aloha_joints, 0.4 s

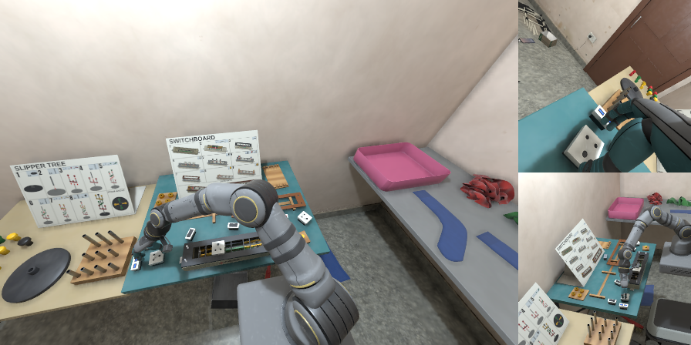R joints -26 51 38 83 -1 28 -51, 325 478 54, -1 0 -100, -12 99 0, 57, tips 13 5 104, 18 74 105, 4 74 105. Torso joints 518. Base. Head -10 44. Camera 21 146 694, 71 -13 -69, -17 -98 0
[-0.448, 0.889, 0.667, 1.452, -0.010, 0.485, -0.891, 0.70, 0.013, 0.005, 0.104, 0.018, 0.074, 0.105, 0.004, 0.074, 0.105, 0.518, 0.000, 0.000, 0.000, -0.173, 0.766]

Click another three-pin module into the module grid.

[-0.453, 0.911, 0.659, 1.458, -0.018, 0.456, -0.899, 0.69, 0.013, 0.006, 0.104, 0.018, 0.074, 0.105, 0.004, 0.074, 0.105, 0.518, 0.000, 0.000, 0.000, -0.173, 0.767]
